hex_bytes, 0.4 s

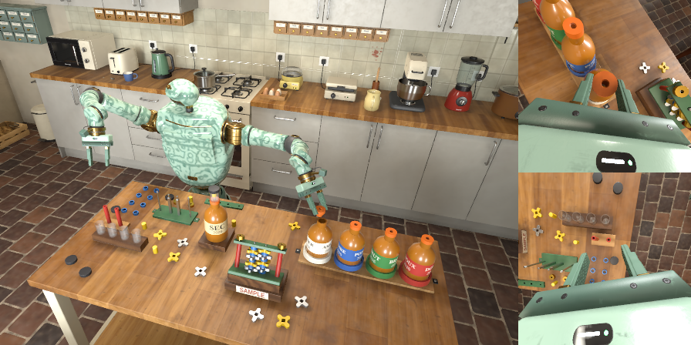R -667 788 1269, 0 92 -38, -100 -2 -4, 58. L 257 866 1074, 38 74 -56, -83 1 -55, 40. Base. Camera 1106, 1 54 84, 100 -2 0

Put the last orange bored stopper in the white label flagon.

8008008008008008007827E37F794780580C805B93800800800
